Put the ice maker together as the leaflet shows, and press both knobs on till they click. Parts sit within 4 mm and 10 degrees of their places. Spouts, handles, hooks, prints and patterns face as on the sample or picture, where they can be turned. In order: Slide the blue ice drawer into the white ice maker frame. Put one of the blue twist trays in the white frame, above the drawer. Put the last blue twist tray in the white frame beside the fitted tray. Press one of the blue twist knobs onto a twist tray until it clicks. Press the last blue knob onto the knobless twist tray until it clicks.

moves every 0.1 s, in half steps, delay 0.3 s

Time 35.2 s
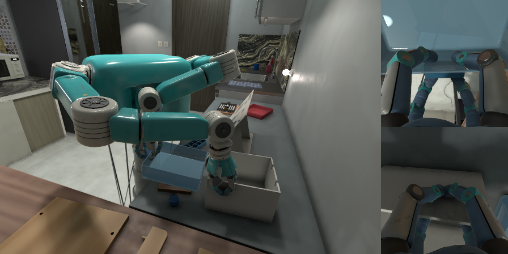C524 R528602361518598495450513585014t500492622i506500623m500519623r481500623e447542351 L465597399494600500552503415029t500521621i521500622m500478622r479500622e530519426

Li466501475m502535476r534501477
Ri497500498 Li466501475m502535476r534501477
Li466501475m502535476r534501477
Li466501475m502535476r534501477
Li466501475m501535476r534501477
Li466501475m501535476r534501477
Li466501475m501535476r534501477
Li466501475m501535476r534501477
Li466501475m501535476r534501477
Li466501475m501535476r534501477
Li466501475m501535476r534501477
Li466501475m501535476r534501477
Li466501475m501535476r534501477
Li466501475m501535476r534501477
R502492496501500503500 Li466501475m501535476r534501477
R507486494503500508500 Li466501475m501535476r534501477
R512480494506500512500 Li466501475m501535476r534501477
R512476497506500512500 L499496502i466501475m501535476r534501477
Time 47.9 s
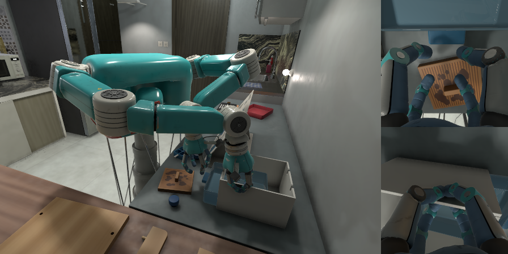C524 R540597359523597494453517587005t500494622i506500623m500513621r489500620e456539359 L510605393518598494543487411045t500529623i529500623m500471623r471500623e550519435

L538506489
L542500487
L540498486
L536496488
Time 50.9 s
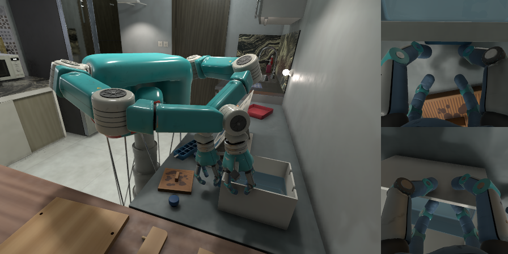C524 R540595359523597493453517587028t500479623i521500623m500521623r479500623e455538358 L522612388520598493542485411048t500532624i530500623m500471623r471500623e554523437

R410466537506500516500 L460458547507500519500
R402470540505500518500 L463462546507500519500
R404472539505500518500 L468468540508500517500
R415476535506500516500 L477478529505500513500
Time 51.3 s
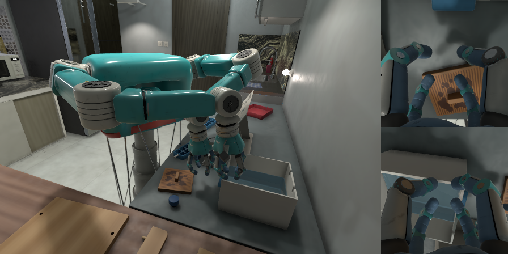C524 R529585363518598495452514587028t500479623i521500623m500521623r479500623e449532352 L514604394515599495543489410046t500530623i530500623m500471623r471500623e554518439

R428480530504500515500 L485484522503500508500
R448484522503500512500 L492490512
R464488516503500508500
R481492509
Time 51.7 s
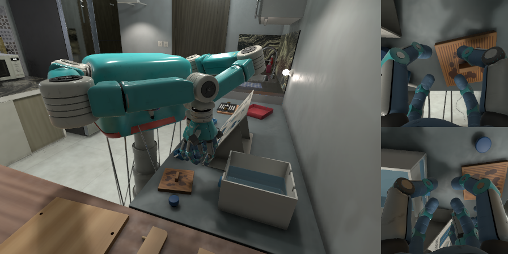C524 R509579371506600498451505587028t500479623i521500623m500521623r479500623e438528344 L507598403503600499543498410046t500530623i530500623m500471623r471500623e558515443

hold
hold
hold
hold
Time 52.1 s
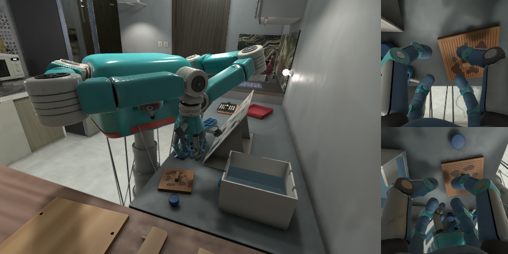C524 R500577375500600500451500587028t500479623i521500623m500521623r479500623e435527343 L506597404501600500544499410046t500530623i530500623m500471623r471500623e559515443

R499498502
R499500502
hold
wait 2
B499500503
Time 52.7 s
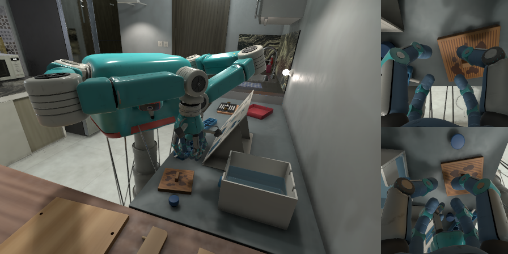C524 R500577375500600500451500587028t500479623i521500623m500521623r479500623e435527343 L506597404501600500544499410046t500530623i530500623m500471623r471500623e559515443

B498500510
B496500523
B493500535
R500496504 B491501545
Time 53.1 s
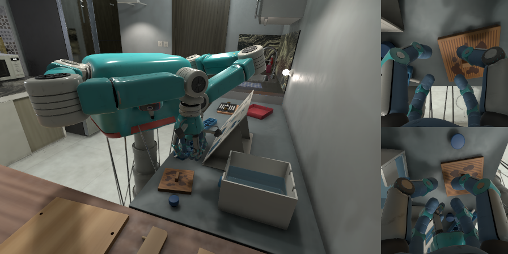C524 R500578375500600500451500587028t500479623i521500623m500521623r479500623e435527343 L506597404501600500544499410046t500530623i530500623m500471623r471500623e559515444

R501498503500498500500 L498498504499498502500 B489503554
L501498503 B488504563
L502498501500500500500 B486506573
B485507582
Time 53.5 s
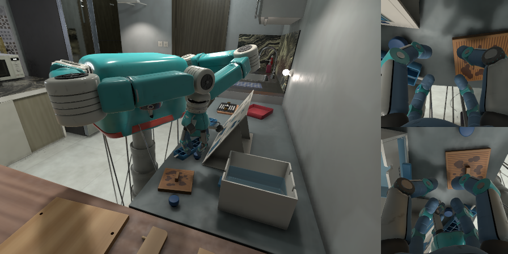C524 R506577383500600500442500581028t500479623i521500623m500521623r479500623e444527344 L509597413501600500553499415046t500530623i530500623m500471623r471500623e557515455

R499496502 B485509590
L501498503 B484511594
B483513593
B483516594
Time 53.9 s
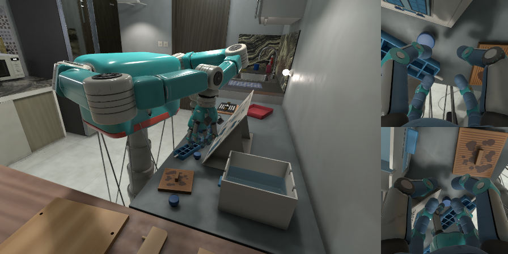C524 R514577398500600500428500569028t500479623i521500623m500521623r479500623e459527348 L511597428501600500568499427046t500530623i530500623m500471623r471500623e552515477

B483518591
B484521586
B486523580
B488525570
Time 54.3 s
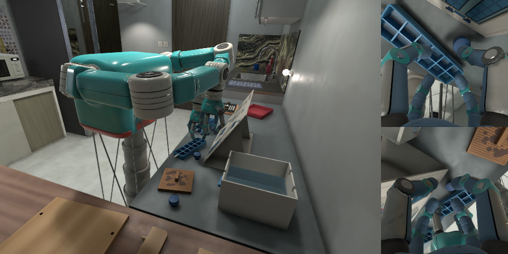C524 R522577417500600500415500552028t500479623i521500623m500521623r479500623e478527356 L513597445501600500582499443046t500530623i530500623m500471623r471500623e542515502

B490527559
B493529548
B497530533
hold
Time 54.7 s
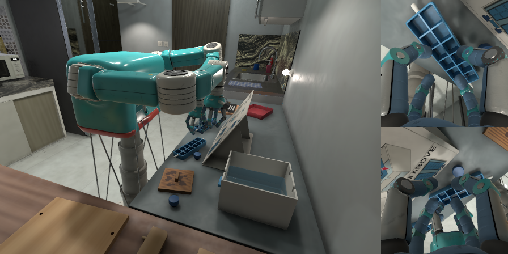C524 R524577431500600500408500538028t500479623i521500623m500521623r479500623e492527365 L511597458501600500590499456046t500530623i530500623m500471623r471500623e530515520

R499498497 L501498498
hold
hold
R499498502
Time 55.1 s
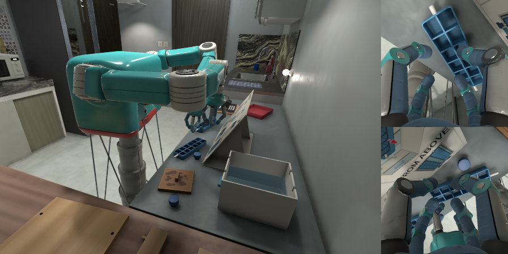C524 R526578437500600500405500532028t500479623i521500623m500521623r479500623e498527370 L510597463501600500592500462046t500530623i530500623m500471623r471500623e524515527

hold
hold
L496496500
hold
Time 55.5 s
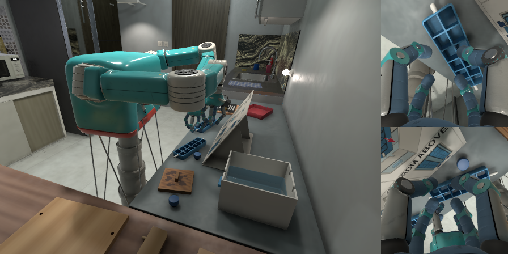C524 R525578437500600500405500532028t500479623i521500623m500521623r479500623e497527370 L510597463501600500593500462046t500530623i530500623m500471623r471500623e523515527

Rr499500500 Lt500501500i501500500m500499500r498500500 B500500500
R491508505500496500500t500491500i509500500m500509500r491500500 L504500511500506500500t500509500i509500500m500490500r490500500
R470522517500488500500t500483500i517500500m500517500r483500500 L505500531500514500500t500511500i511500500m500489500r489500500
R460544514500482500500t500482500i518500500m500518500r482500500 L515506543500526500500
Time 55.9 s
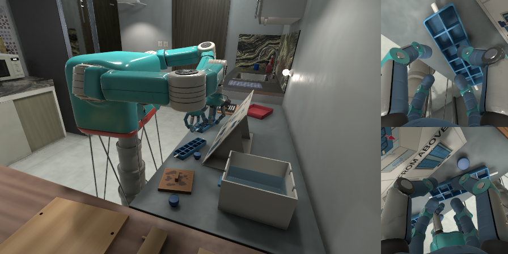C524 R525578437500600500405500532028t500479623i521500623m500521623r479500623e498527370 L509597463501600500593499463046t500530623i530500623m500471623r471500623e522515528

R447562519500476500500 L526512558500536500500t500504500
R434568533500470500500 L527512583500544500500
R431572543500466500500 L529514602499550502500
R440568538500470500500 L536516607499554502500e480502603
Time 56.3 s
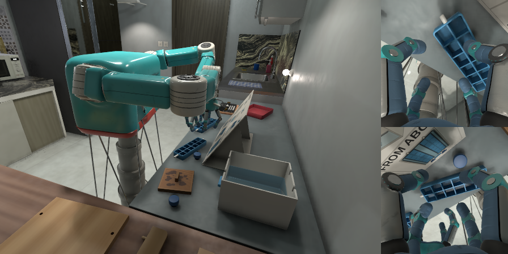C524 R518585440500600500402500521060t500463624i536500624m500536624r464500623e498531371 L512599470501600500586500450066t500540623i539500623m500461623r461500623e522515534

R450558532500474500500 L537518608500554500500e472498597
R458544522500480500500 L533516599500552500500e469500589
R468530516500486500500 L528512591500548500500e468504578
R482516509501492498500 L524510575500540500500e471498557
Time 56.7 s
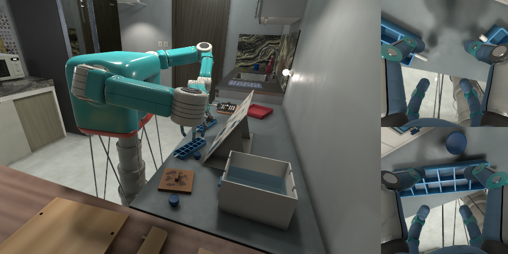C524 R505601448500600500400500498067t500460623i540500623m500540624r460500623e499540375 L520602492500600500561500421067t500540623i540500623m500460623r460500623e520516554

L522510561500534500500e475498544
R500498500500500500500 L516504545500526500500e481500531
L511502534500518500500e485504526
L504502520500510500500e492502512
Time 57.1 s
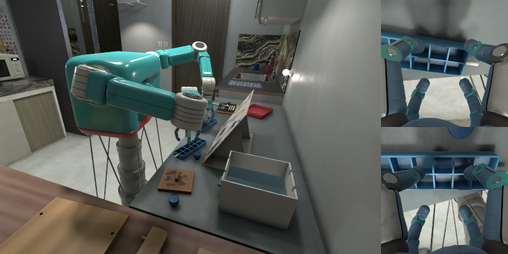C524 R499607451500600500401500488067t500460623i540500623m500540624r460500623e499545379 L526606511500600500532500405067t500540623i541500623m500460623r460500623e513516571

Le497502505
L498496499
hold
hold
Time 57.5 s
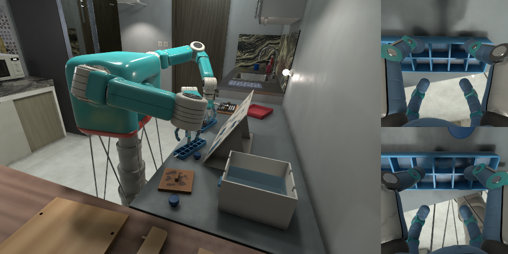C524 R499607451500600500401500489067t500460623i540500623m500540624r460500623e499545379 L529607518500600500520500402067t500540623i541500623m500460623r460500623e510517577

R497510501 L504510502500502500500
R497526501 L509528504
R497536501 L508538506501502498500
R499536502 L505536504
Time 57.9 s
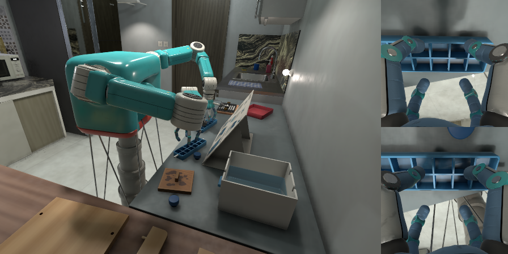C524 R499607451500600500401500489067t500460623i540500623m500540624r460500623e499545379 L529607518500600500520500402067t500540623i541500623m500460623r460500623e510517577

R497532501 L504532502
R497528501 L500530500
R498516499 L498520499
R498506499
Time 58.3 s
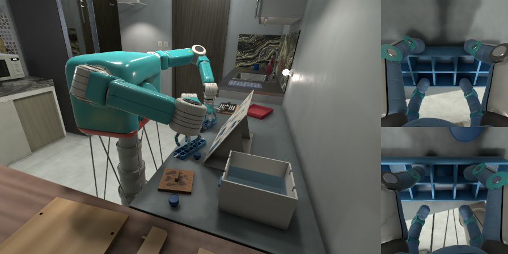C524 R499615451500600500401500489067t500460623i540500623m500540624r460500623e499549380 L531616519500600500519500402067t500540623i541500623m500460623r460500623e511521576

hold
Rt500501500i499500500m500499500r501500500 Lt500499500i499500500
Rt500510500i490500500m500490500r509500500 Lt500491500i491500500m500509500r509500500
Rt500512500i488500500m500488500r512500500 Lt500488500i488500500m500512500r512500500
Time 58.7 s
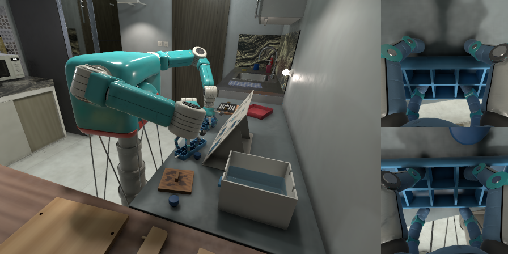C524 R499619451500600500401500489067t500460623i540500623m500540624r460500623e498552380 L531619519500600501519500402067t500540623i541500623m500460623r460500623e512524575

Rt500513500i487500500m500487500r512500500 Lt500488500i488500500m500512500r512500500
Rt500505498i493500498m500493498r506500498 L499500502t500495500i494500500m500510500r498500500
Rt500514494i478500491m500480492r521500492 Lt500501500i494500500m500499500
Rt500524487i465500480m500467481r534500481 Lt500492497i489500496m500511497r512500497
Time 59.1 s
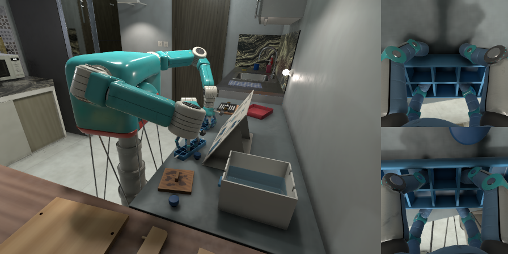C524 R499619451500600500401500489050t500469624i533500624m500532624r467500624e498552380 L531619519500600501519501402051t500531623i533500623m500467623r467500623e512524575

Rt500528485i462500477m500465479r536500479 Lt500480492i475500488m500525489r530500488
Ri462500477m500467481r533500482 Lt500472485i463500476m500538478r541500478
R499488502 L498490499t500474486i463500476m500539476r540500477
R499474502 L498476499498502499500t500476487i465500478m500539477
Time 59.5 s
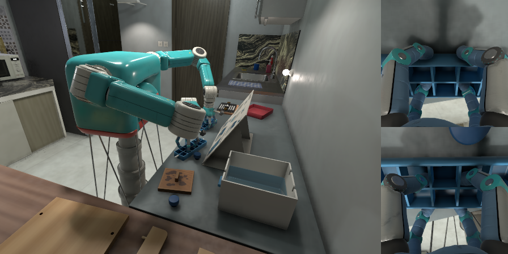C524 R499619451500600500401500489042t500471622i530500623m500526621r473500621e498552380 L531619519500600501519501402045t500528623i527500623m500470623r468500623e512524575

R498464499i462499477m501468481r532499482 L500464500t500477488m500538477r538500478
R498458499 L500460500500500500500m500537479e494472504
R498462499 L498462499t500478488i466499479r538499479
R497472501 L498470499
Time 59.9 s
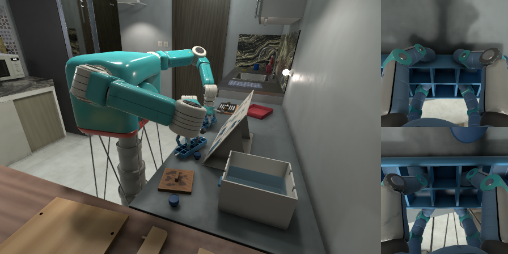C524 R499616451500600500401500489041t500471622i530500622m500526621r473500621e498551380 L531616519500600500518500402040t500524621i525500622m500471622r470500622e512523575

R497482501t500527486i462499477m501468482r532499482 L497482501i467499479m500536479r537499479
Ri462499477m502468482r532499482 Lt500478489i467499480r537499480
Ri462499477m502468482r532498482 Li467499480r537499479
Ri462498477m502468482r532498482 L500496500i467499480r537499479
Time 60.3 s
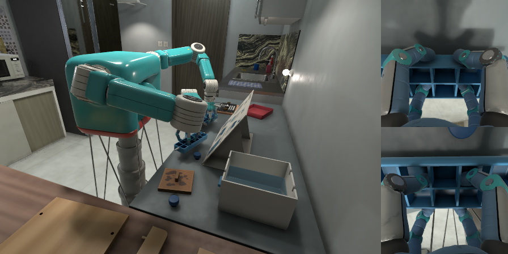C524 R499609451500600500401500488041t500471622i530500622m500526621r473500621e499547379 L531610519500600500518500402040t500524621i525500622m500471622r470500622e510518576

Ri462498477m502468482r532498482 Li467498480m500536480r537498479
R492492498500504500500i462498477m502468482r532498482 Li467498480r537498479
R479484492500512500500i462498477m502468482r532498482 Lt500479489i467498480r537498479
R464472483500524500500i462498477m503468482r532498482 Li467498480r537498479
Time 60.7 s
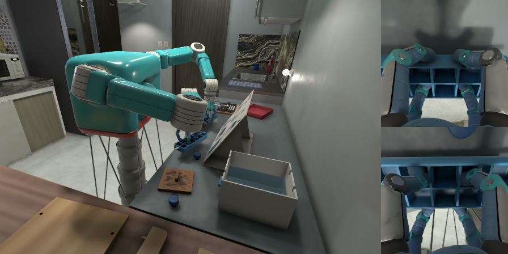C524 R499609451500600500401500489041t500471622i530500622m500526622r473500621e499546379 L531609519500600500518500402040t500524621i525500622m500471622r470500622e510518577

R449462476500532500500i462498477m503468482r532498482 Li467498481r537498480
R446454464498540499500i462498477m503468482r532497482 Li467498480r537498479
R454446447498550499500i461497477m503468482r532497482 Li467497480r537497479
R473448430500550500500i461497476m503469481r532497482 Li467497480r537497479
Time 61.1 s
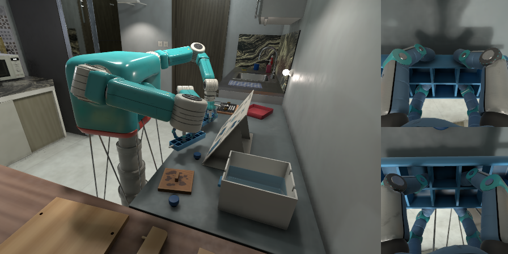C524 R493605449500600500400500502041t500471622i530500622m500526622r473500621e499545377 L531609519500600500518500402040t500524621i525500622m500471622r470500622e510518577

R501454414500546500500i461497476m503469482r531497482 Li467497481m501536480r537497479
R526460408498540499500i461497476m503469482r531497482 Li467497481m501536480r537497479
R543466410498534499500i461497476m503469482r531497482 Li467497481m501536480r537497479
R552472409500530500500i461497476m503469482r531497483 Li467497480r537497479
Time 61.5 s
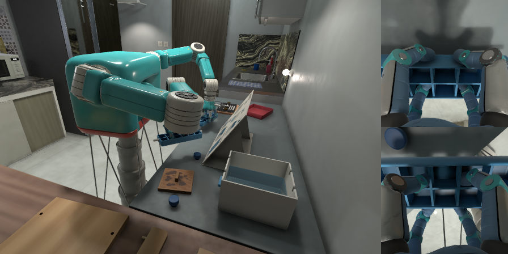C524 R486594436500600500407500536041t500471622i530500622m500526622r473500621e496541366 L531609519500600500518500402040t500524621i525500622m500471622r470500622e510518577

R554474408500528500500t500527485i461497475m504469482r531497482 Li468496480r537497479
R554474408498526499500i461497475m504469482r531497482 Li468496481m501536480r537496480
R553474410498526499500t500528485i461497475m504469482r531497483e449470454 Li468496481m501536480r537496479
R553474410500528500500i461497475m504469482r531497483 Li468496481m501536480r537496479
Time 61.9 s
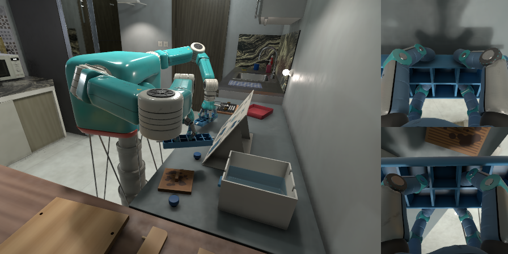C524 R496588415500600499420500559041t500471622i530500622m500526622r473500621e484535346 L531609519500600500518500402040t500524621i525500622m500471622r470500622e510518577

R553472410500528500500i461497475m504469482r531496483 Lt500479490i468496481m501536480r537496479
R557474412498526499500i461497475m504469482r531496483 L498496499i468496481m501536480r537496479
R560480415498526499500i460497475m504470483r531496483 Lt500480490i468496481m501536480r537496479
R570486422498524499500i460497475m504470483r530496484 Li468496481m501536480r537496479
